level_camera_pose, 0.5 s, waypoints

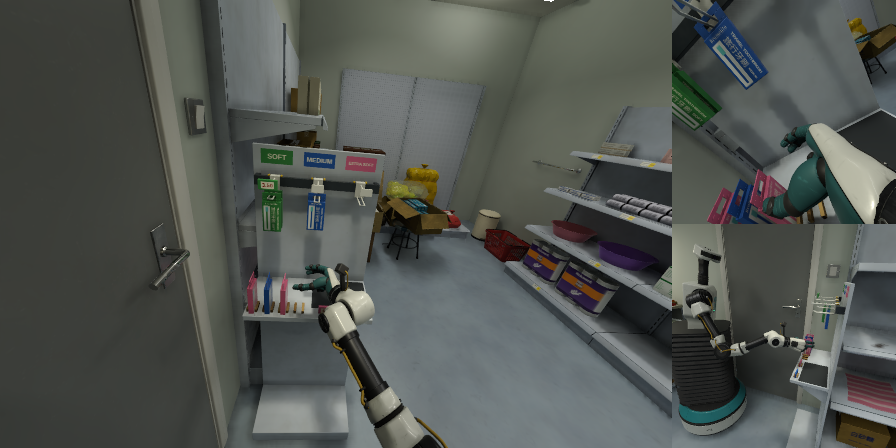R -56 473 618, -91 29 30, 31 0 95, 76, tips 15 1 125, 24 92 126, 6 92 126, -10 41 66, -22 39 59. Base. Head -35 16. Camera 602, 4 41 91, 100 -10 0
R486618404409529530531500595076t500500500i500500500m500500500r500500500l500500500 B500500500 E500500

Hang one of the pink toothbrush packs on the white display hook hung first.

R484631404405530496496500600075t500499500 E501500
